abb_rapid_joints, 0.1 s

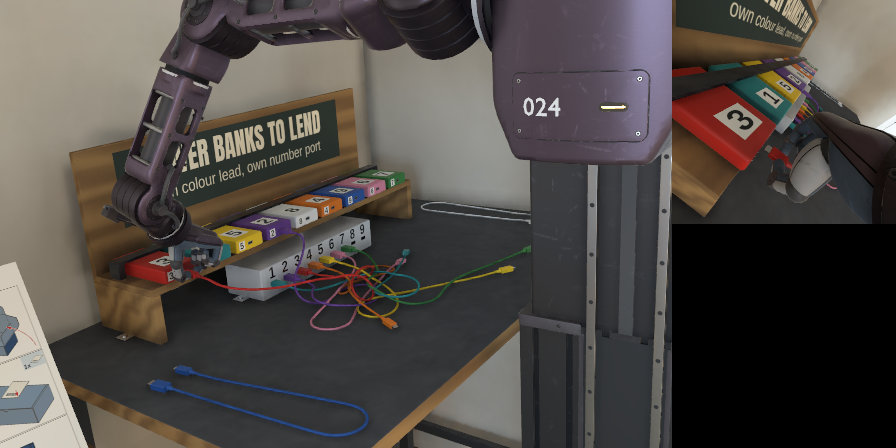R joints 38 97 -105 80 -95 64 -9, 42 -623 938, -8 -18 -98, -100 -4 9, 3, tips 17 28 91, 16 48 92, 6 38 53, -9 36 47, -18 35 43. Torso joints 813. Base. Camera 752 205 1322, -76 -58 -29, -58 81 -9
MoveAbsJ [38.1,96.7,-104.5,80.1,-94.7,64.1,-8.9], vmax, fine, tool0;
g_MoveTo 2.6;
Set_thumb [17.1,27.7,90.8];
Set_index [16.4,47.7,91.8];
Set_middle [5.5,38.2,52.8];
Set_ring [-8.9,35.9,47.3];
Set_little [-18.3,35.1,42.8];
Set_torso [812.5];
Set_base [0.0,0.0,0.0];

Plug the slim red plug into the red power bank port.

MoveAbsJ [37.9,96.3,-104.8,78.7,-94.1,63.7,-10.0], vmax, fine, tool0;
g_MoveTo 0.3;
Set_thumb [17.8,38.7,85.6];
Set_index [17.8,37.5,85.7];
Set_middle [5.6,37.8,52.7];
Set_ring [-9.0,36.2,47.2];
Set_little [-18.0,35.1,42.8];
Set_base [-0.1,0.0,0.0];
